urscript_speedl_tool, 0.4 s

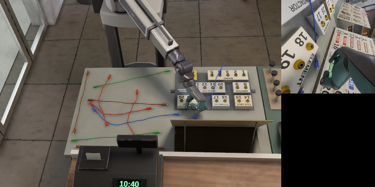R 135 1438 1073, -33 77 -54, 90 7 -44, 12, tips 17 26 104, 18 70 105, 6 36 87, -9 31 79, -18 32 71. Base. Camera 1484, -7 76 64, 100 9 0

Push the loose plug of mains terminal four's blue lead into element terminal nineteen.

speedl(in_tool([0.050, 0.014, 0.072, -0.04, -0.03, 0.21]), a=5)
rq_move(249)
set_thumb([0.002, 0.016, -0.005])
set_index([0.003, -0.016, -0.006])
set_middle([0.000, -0.001, -0.005])
set_ring([0.001, -0.001, -0.006])
set_little([-0.001, -0.001, -0.005])
set_base([0.000, 0.000, 0.000])
